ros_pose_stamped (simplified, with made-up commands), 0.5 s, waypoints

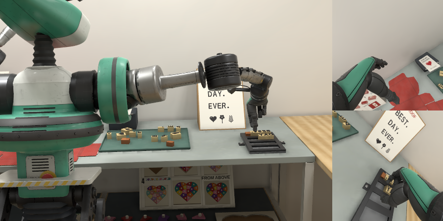R 411 -669 71, 0 -6 -100, 100 -1 0, 24, tips 15 20 125, 16 74 126, 6 43 74, -10 41 65, -22 40 58. L 587 50 401, 0 0 -100, -100 0 0, 96, tips 15 12 123, 21 -106 124, 4 -106 125, -13 -107 122, -28 -104 102. Base. Camera -1196 -367 551, 97 2 -25, 1 -100 -4
right_pose: {position: {x: 0.4107, y: -0.6692, z: 0.0713}, orientation: {x: 0.709, y: 0.704, z: -0.021, w: 0.019}}
right_gripper: {position: 0.0236}
right_thumb: {thumb_x: 0.0149, thumb_y: 0.0199, thumb_z: 0.1247}
right_index: {index_x: 0.0156, index_y: 0.0738, index_z: 0.1256}
right_middle: {middle_x: 0.0059, middle_y: 0.0432, middle_z: 0.0735}
right_ring: {ring_x: -0.0097, ring_y: 0.0406, ring_z: 0.0646}
right_little: {little_x: -0.0220, little_y: 0.0399, little_z: 0.0577}
left_pose: {position: {x: 0.5868, y: 0.0505, z: 0.4010}, orientation: {x: 0.707, y: -0.707, z: 0.002, w: 0.001}}
left_gripper: {position: 0.0960}
left_thumb: {thumb_x: 0.0151, thumb_y: 0.0120, thumb_z: 0.1231}
left_index: {index_x: 0.0211, index_y: -0.1057, index_z: 0.1242}
left_middle: {middle_x: 0.0040, middle_y: -0.1062, middle_z: 0.1253}
left_ring: {ring_x: -0.0125, ring_y: -0.1069, ring_z: 0.1216}
left_little: {little_x: -0.0281, little_y: -0.1044, little_z: 0.1022}
base: {forward: 0.0000, left: 0.0000, turn_left: 0.000}

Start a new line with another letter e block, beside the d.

right_pose: {position: {x: 0.3709, y: -0.5550, z: 0.0691}, orientation: {x: 0.579, y: 0.815, z: -0.015, w: 0.017}}
right_gripper: {position: 0.0239}
right_thumb: {thumb_x: 0.0149, thumb_y: 0.0200, thumb_z: 0.1247}
right_index: {index_x: 0.0155, index_y: 0.0732, index_z: 0.1256}
right_middle: {middle_x: 0.0058, middle_y: 0.0436, middle_z: 0.0734}
right_ring: {ring_x: -0.0097, ring_y: 0.0403, ring_z: 0.0655}
right_little: {little_x: -0.0213, little_y: 0.0388, little_z: 0.0596}
left_pose: {position: {x: 0.5869, y: 0.0506, z: 0.4010}, orientation: {x: 0.707, y: -0.707, z: 0.002, w: 0.001}}
